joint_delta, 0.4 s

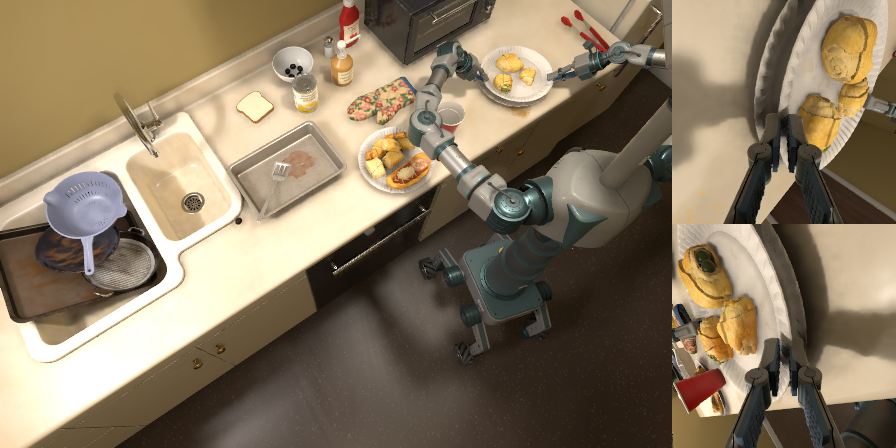R joints -54 116 40 107 -44 30 -143, 524 -255 46, 35 62 -70, -34 -61 -71, 7. L joints 89 22 -91 65 -52 62 -155, 601 -19 52, -8 -71 -70, -8 -70 71, 5. Torso joints 335. Base. Camera -319 792 1377, 38 -10 -92, -30 -95 -3

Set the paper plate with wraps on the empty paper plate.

R503507497498498502508512 L502500498505497495503514 B500500500
